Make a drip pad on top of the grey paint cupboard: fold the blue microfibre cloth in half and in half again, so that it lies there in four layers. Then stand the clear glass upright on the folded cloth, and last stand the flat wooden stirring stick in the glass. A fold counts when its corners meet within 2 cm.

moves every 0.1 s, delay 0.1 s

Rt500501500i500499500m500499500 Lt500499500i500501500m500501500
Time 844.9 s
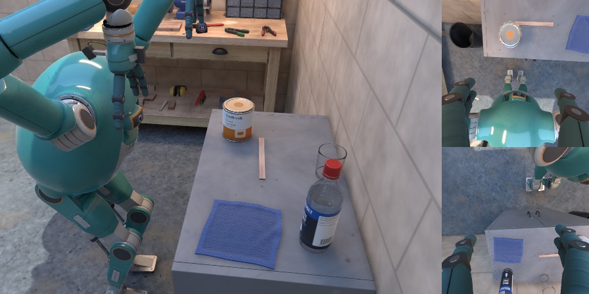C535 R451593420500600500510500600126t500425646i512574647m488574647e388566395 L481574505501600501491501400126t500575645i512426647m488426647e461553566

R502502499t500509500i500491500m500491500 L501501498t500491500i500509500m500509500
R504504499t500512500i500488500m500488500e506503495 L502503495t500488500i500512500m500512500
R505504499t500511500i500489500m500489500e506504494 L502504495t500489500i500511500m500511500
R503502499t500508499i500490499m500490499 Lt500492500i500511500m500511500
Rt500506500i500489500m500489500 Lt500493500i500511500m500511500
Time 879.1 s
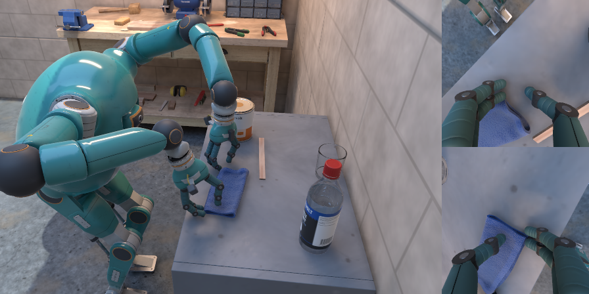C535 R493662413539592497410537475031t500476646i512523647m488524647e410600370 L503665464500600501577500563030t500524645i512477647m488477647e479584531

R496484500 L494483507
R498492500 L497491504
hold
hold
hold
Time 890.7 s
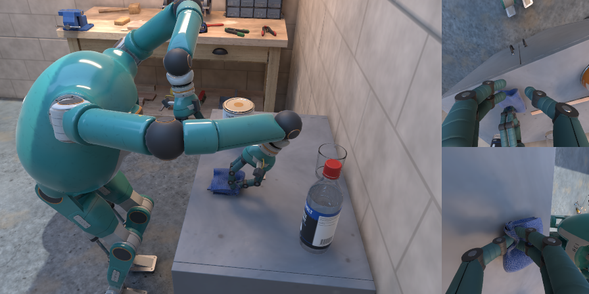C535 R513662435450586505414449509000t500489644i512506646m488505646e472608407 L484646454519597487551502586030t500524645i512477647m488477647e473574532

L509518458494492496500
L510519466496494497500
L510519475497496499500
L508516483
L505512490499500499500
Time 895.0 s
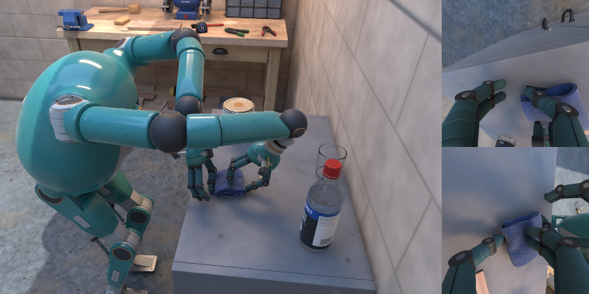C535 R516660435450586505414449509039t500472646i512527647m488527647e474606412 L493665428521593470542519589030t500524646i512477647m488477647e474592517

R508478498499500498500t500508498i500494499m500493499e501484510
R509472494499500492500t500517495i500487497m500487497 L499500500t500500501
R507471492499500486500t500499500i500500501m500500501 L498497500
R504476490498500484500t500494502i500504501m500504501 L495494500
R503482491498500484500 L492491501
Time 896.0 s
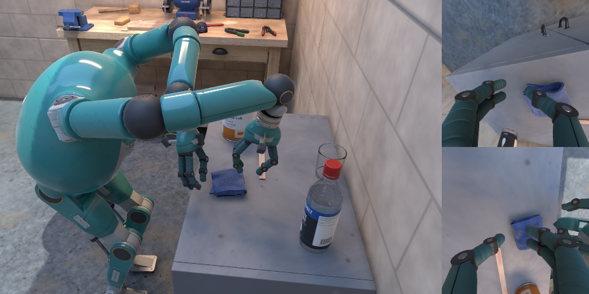C535 R521643429479598502403479510035t500474646i512526647m488525647e464592403 L486655430521593470542519589030t500524645i512477647m488477647e472583520

hold
hold
hold
R497502498500497496500t500497500i500502500m500503500 L495496509503504500500
R494504495501495492500 L490491519506510500500
R491505492502494489500i500502500 L485485530508516500500
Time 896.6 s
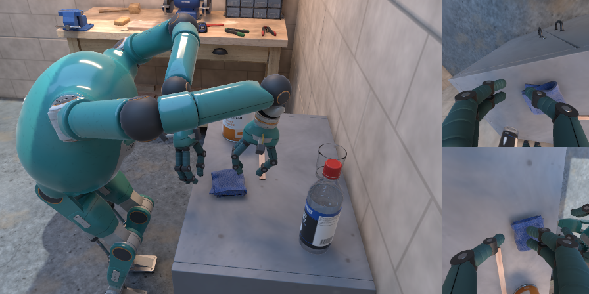C535 R520644429483598502402483507037t500472646i512526647m488526647e462591401 L484653433520594472546516587030t500524645i512477647m488477647e472582521

R489507491502492487500 L480482538510520500500
R489508491502492485500 L478479543511522500500
R489507492501492485500 L477478544512523501500
R489508492501492486500 L477479544512524502500
R489511492500492486500 L477479543511524503500
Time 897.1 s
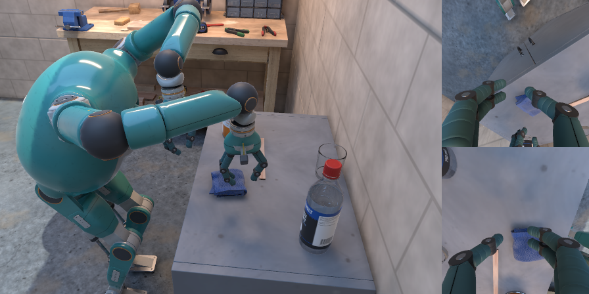C535 R515648424508600504401508493040t500471646i512528647m488528647e448592387 L473642454511598484576502565030t500524645i512477647m488477647e475574535

R489514492500492486500 L480481539510522504500
R489517493500493487500 L482483534508519504500
R491522496500495491500 L485487529507516503500
R493524499500497495500 L488489524505513503500
R496521501 L492492518504509502500
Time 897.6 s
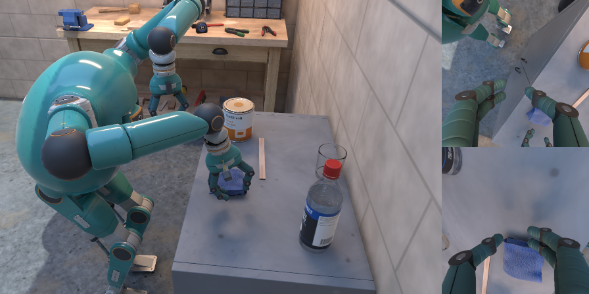C535 R511657421529596506406529482040t500471646i512528647m488528647e432596377 L463633473502600497594499534030t500524645i512477647m488477647e477570548

R498515501 L494495512503506502500
L497497506502504501500
R500502500
hold
hold
R500500503
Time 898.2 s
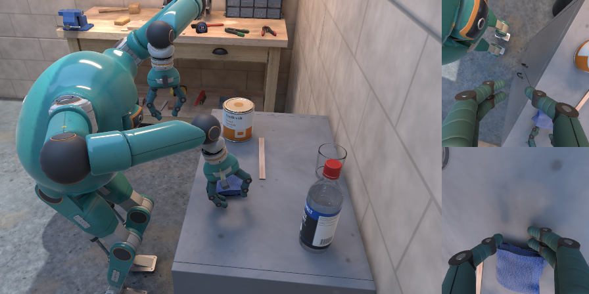C535 R510662421530595506407530481040t500471646i512528647m488528647e431598376 L461631478500600500597500526030t500524645i512477647m488477647e477570551

R500500506499500499500e503497502
R500500506e502496502
R499500505
R498500504
R497498504
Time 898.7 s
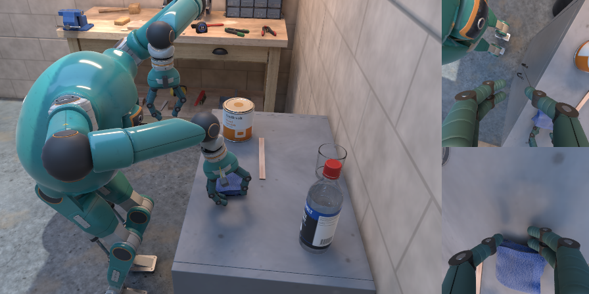C535 R510663424530595505407531481040t500471646i512528647m488528647e432597377 L461632478500600500597500526030t500524645i512477647m488477647e477570551

R497499504
R497499504
R497499504
R497499503
R497499503
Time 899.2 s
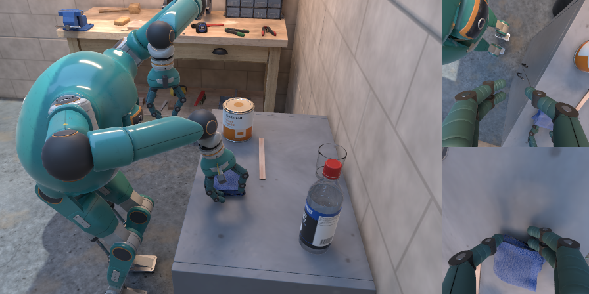C535 R508662426530595505407531481040t500471646i512528647m488528647e432597377 L461631478500600500597500526030t500524645i512477647m488477647e477570551

R497500503
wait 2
R500500500
hold
L501501499499500500500t500496500i500505500m500504500
L509503494497500501500t500495500m500505500
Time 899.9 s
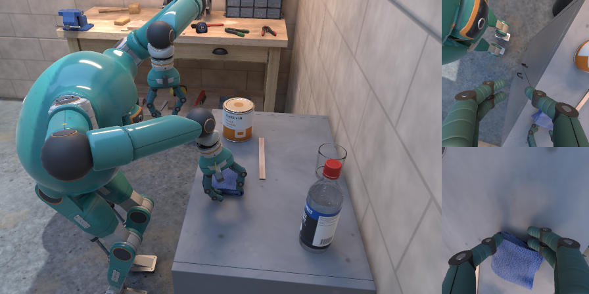C535 R507662427530595505407531481040t500471646i512528647m488528647e432597377 L461631478500600500597500526030t500524645i512477647m488477647e477570551

L519507488494500501500t500495500i500506500m500505500
L532512481491499501500t500495500i500505500m500505500
L540514476488499502500t500495499i500504499m500504499
L544516473487500502500t500483493i500513495m500513495
L546517473486500502500t500495498i500505498m500504498
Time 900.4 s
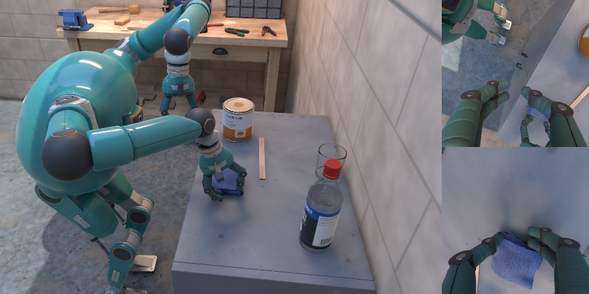C535 R507662427530595505407531481040t500471646i512528647m488528647e432597377 L473636470497599487596506526016t500517645i512484647m488484647e482577552

L546517472486500502500t500489496i500510497m500509497
L546517472486500502500t500508504i500494503m500495503
L546517472486499501500
L543518474487499501500
L537520477488500501500
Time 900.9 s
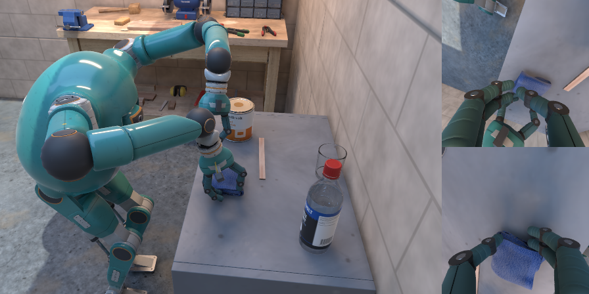C535 R507662427530595505407531481040t500471646i512528647m488528647e432597377 L498645454493593463596517524007t500512644i512488646m488488646e490594549

L528523482491500501500
L516525488494499500500
L507524493497499500500
L502520497
L501514499
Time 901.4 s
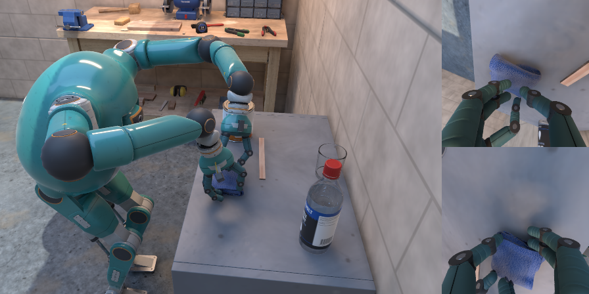C535 R507662427530595505407531481040t500471646i512528647m488528647e432597377 L511657445491587451595521521013t500516645i512485647m488486647e493607545

L499507500
L499502500
L500500500
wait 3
L500501500
hold
L500502500i500499499
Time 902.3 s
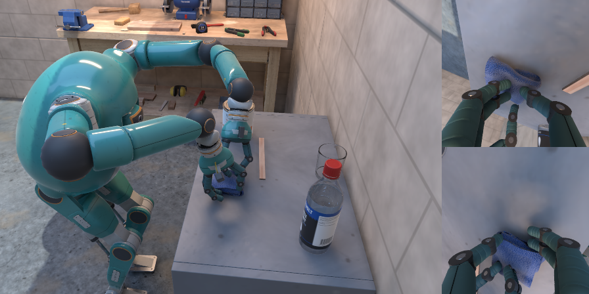C535 R507662427530595505407531481040t500471646i512528647m488528647e432597377 L511661445492587451595521521013t500516645i512485647m488486647e493610545

L500502500
L500502500
Lt500501500
Li500500501
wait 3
L500501500
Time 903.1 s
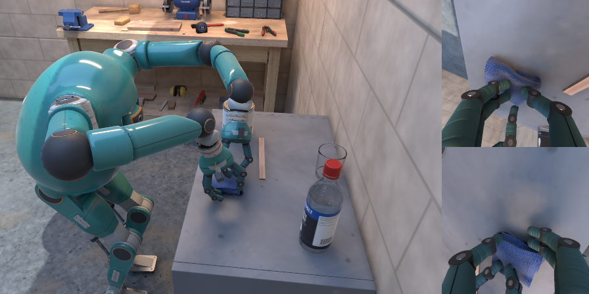C535 R507662427530595505407531481040t500471646i512528647m488528647e432597377 L511662445492587451595521521014t500516645i512485647m488486647e493610545

R500500500501501500500
R499500500501503500500
R498500500501504500500 L500501500
R498499501500505500500
R498499502500506500500 Lt500501501
R498500502500507500500 L500501500i500499501
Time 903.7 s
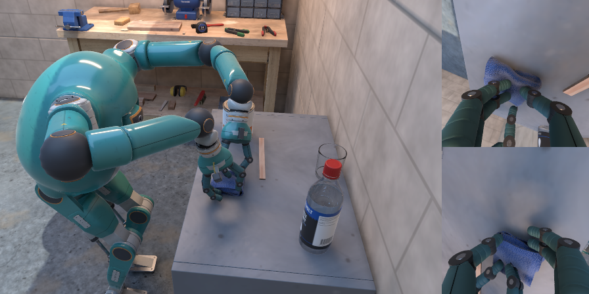C535 R506662427531595505406531487040t500471646i512528647m488528647e432597377 L511662445492587451595521521013t500516645i512485647m488486647e493610545

R498500502500507500500
R498500502500506500500
R498500502500506500500 L500501500i500499500
R498500501500505500500 Lt500502500
R499500501500504500500
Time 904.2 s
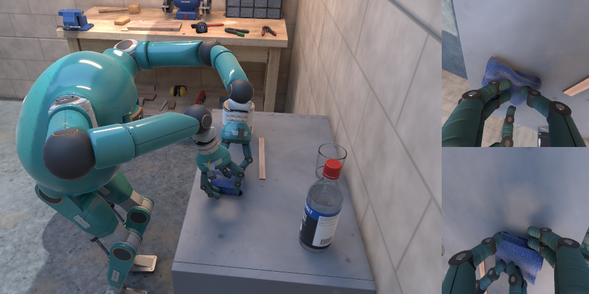C535 R505662428531595501405531499040t500471646i512528647m488528647e433596377 L511662445492587451595521521013t500516646i512485647m488486647e493610545

hold
R500500500
L500502499
Lt500501500
R500501500500500502500 L500501500i500498500
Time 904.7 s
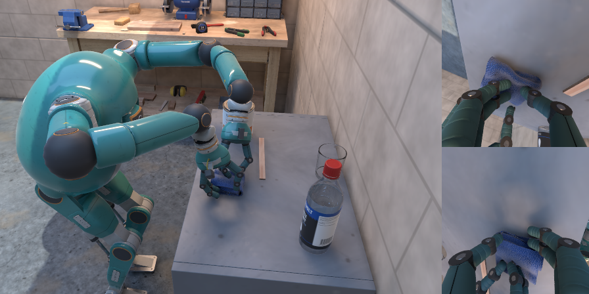C535 R505662428531595500405531501040t500471646i512528647m488528647e433596377 L511662445492586451595521521014t500516645i512485647m488486647e493610545

R500502500500500505500
R501502500500500507500
R501502501500501508500 Lt500501501
R501503501500501510500 L500501500
R501504500500501510500 Li500499501
